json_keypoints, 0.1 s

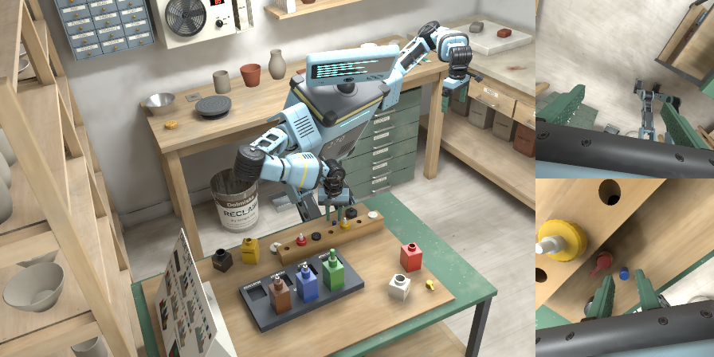R 332 -290 54, 0 -2 -100, -72 -70 1, 30. L 368 364 278, 0 0 -100, 0 -100 0, 110. Base. Camera 1330 -1248 1238, -67 46 -58, 62 78 -10
{"right": {"points": [332.2, -288.1, 174.5, 350.5, -272.4, 54.2, 314.4, -307.6, 54.7]}, "left": {"points": [367.6, 363.7, 397.7, 367.6, 298.7, 277.7, 367.6, 428.7, 277.7]}, "base": [0.0, 0.0, 0.000]}

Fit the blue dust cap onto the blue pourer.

{"right": {"points": [332.4, -288.2, 171.1, 350.7, -271.7, 51.0, 314.5, -306.9, 51.3]}, "left": {"points": [367.7, 363.7, 397.7, 367.7, 298.7, 277.7, 367.7, 428.7, 277.7]}, "base": [-0.1, -0.1, 0.000]}
